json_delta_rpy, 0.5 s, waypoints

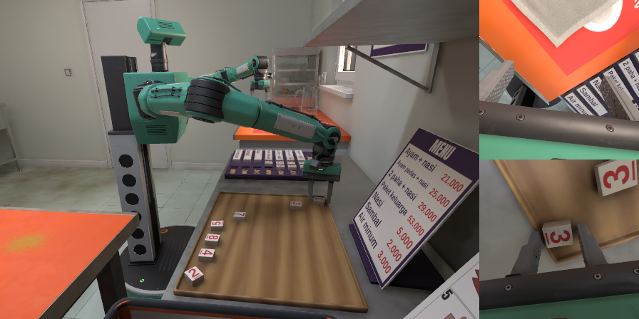R 648 -473 27, 0 0 -100, -93 37 0, 46. L 520 241 254, 0 0 -100, 56 -83 0, 110. Base. Camera 376 -1247 424, 2 95 -32, 100 -2 -2

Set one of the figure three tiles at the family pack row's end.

{"right": {"position": {"x": -0.3, "y": -0.4, "z": 0.5}, "grip": 0.00}, "left": {"position": {"x": 0.1, "y": -0.2, "z": 0.1}}}
